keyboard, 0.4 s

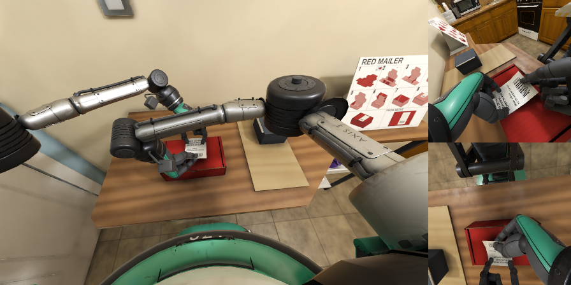R -63 409 230, 61 51 61, -20 84 -50, 0, tips 16 39 124, 17 49 125, 6 45 63, -10 43 56, -22 42 51. L -67 418 308, -2 94 -33, -100 0 4, 25, tips 15 -19 124, 15 -75 126, 6 -44 74, -10 -40 66, -22 -39 60. Base. Head -6 49. Camera 1328, 1 81 59, 100 -1 0

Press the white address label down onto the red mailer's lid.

R> d1 s8 L> r2
